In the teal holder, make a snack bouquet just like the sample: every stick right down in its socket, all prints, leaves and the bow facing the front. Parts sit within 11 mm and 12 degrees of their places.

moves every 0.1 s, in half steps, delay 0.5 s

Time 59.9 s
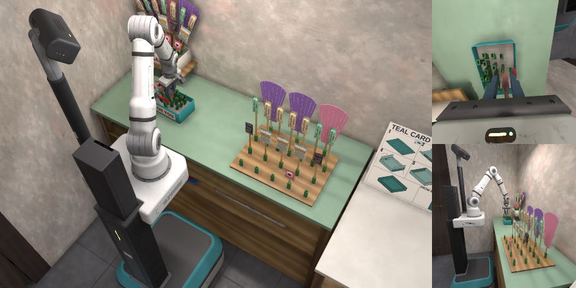C551 R424851623491599508438501421026e422717565

R520460477500500500507
R538472459499498497500
R555480442
R567490428
R574496420498500499500
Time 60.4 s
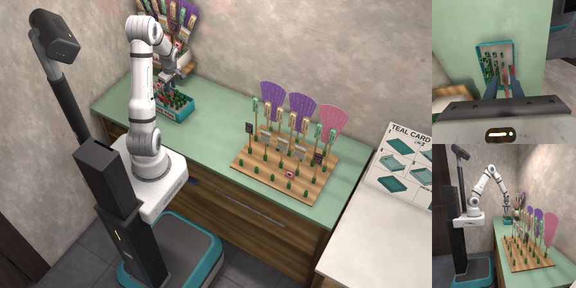C551 R425843622491599508438501421026e421713558

R577500420
R576502417498498496500
R576504417
R576504417
R578504418497498498500
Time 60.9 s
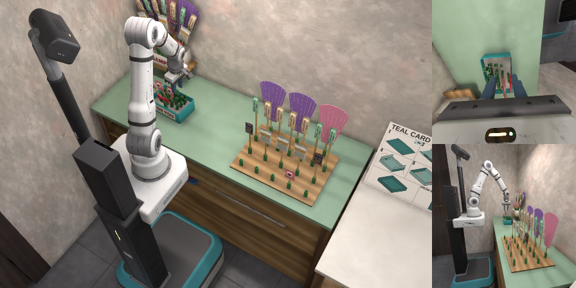C551 R436836611492599508439501421033e425707547

R578506418
R578506418498498496500
R578504418
R578504418498500496500
R578504418498500496500
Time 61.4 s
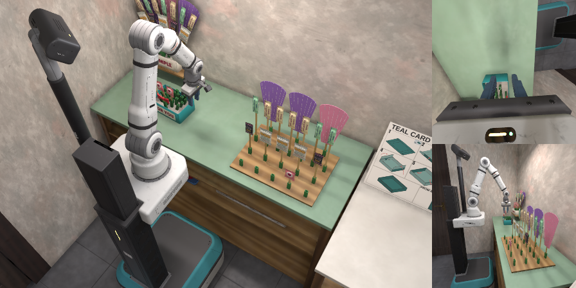C551 R456836589493599508440502420033e431704536

R579504421498498496500
R580504419498498496500
R580506419
R580506419497498498500
R580508422497498498500
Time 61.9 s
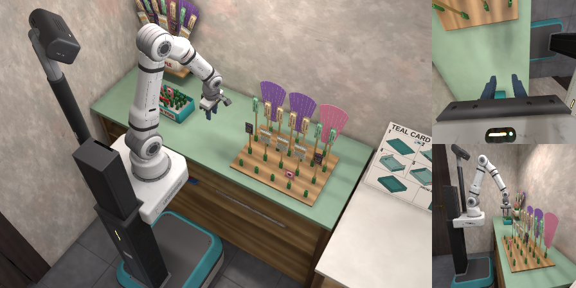C551 R477837568494600506441502420033e438704528

R584508424498500496500
R587510426498500496500
R590512430498498496500
R590512432497498498500
R590512432497498498500
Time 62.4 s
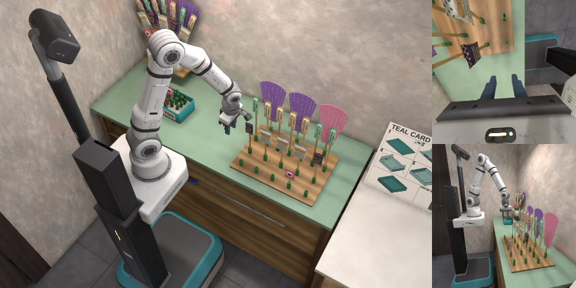C551 R497838547496600505442502419033e448706521

R591512431
R591514431498500496500
R592514433496498495500
R589514434
R584516440
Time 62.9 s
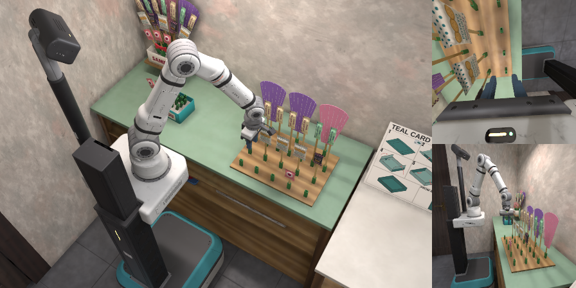C551 R519841528498600504443502418033e461711515

R575518447
R557514462
R540510475498498496500
R519504488
R506502497498500499500
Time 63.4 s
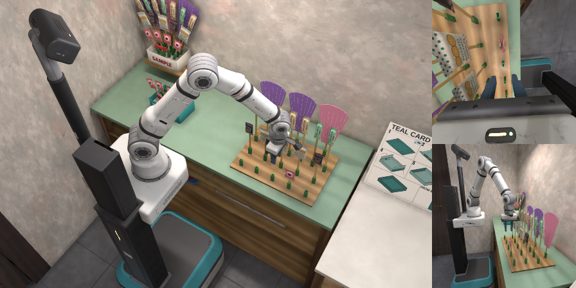C551 R543844511500600502444501417033e476721508

R500500500
hold
R500500500
R500508500
R500518500
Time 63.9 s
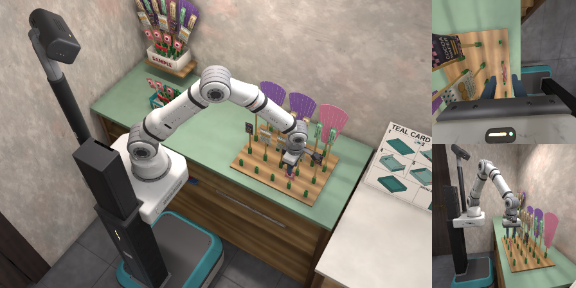C551 R556848502501600501444501417033e485728503

R499532502
R499540502
R500544500
R500544500
R502536501
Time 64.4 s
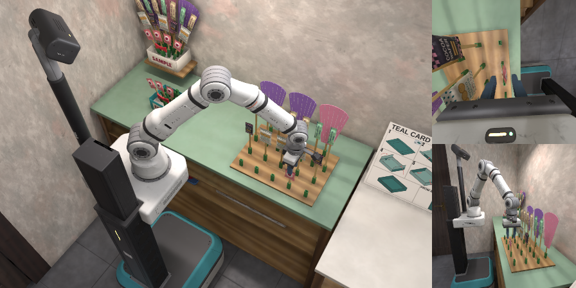C551 R556848501501600500444501417033e485729503

R500526500
hold
hold
R500500500
R500500500500500500475
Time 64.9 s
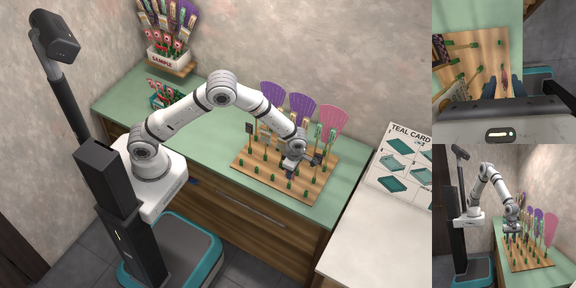C551 R556858502500600500444501417033e490734503

hold
hold
hold
hold
hold
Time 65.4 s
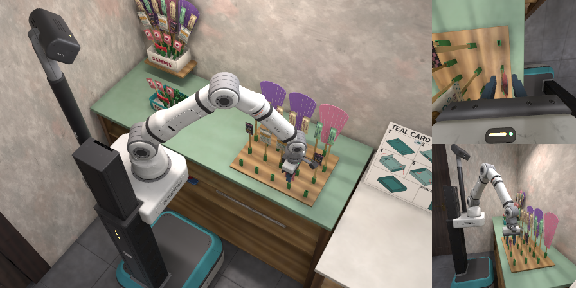C551 R556862502501600500444501417033e491736503

hold
R500500500500500500495
R500500500500500500504
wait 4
R500484500
R500468500
R498454499
R497448501
R493450505
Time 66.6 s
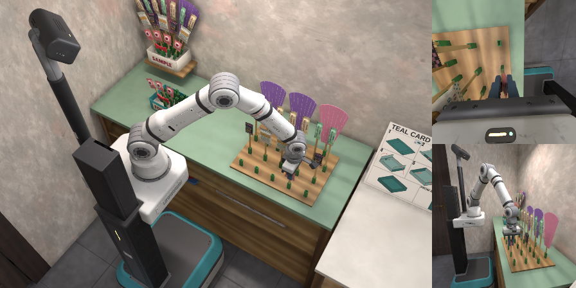C551 R556862502501600500444501417012e491736503

R486456513502500501500
R464464530502500504500
R443468546502500504500
R425474561502500504500
R413478570504502505500
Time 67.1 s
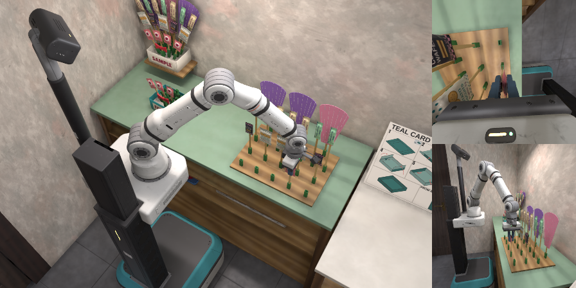C551 R556852502501600501444501417012e487731503

R411484573505502507500
R408486574
R408488574503500506500
R408490574506502506500
R411490573508502507500
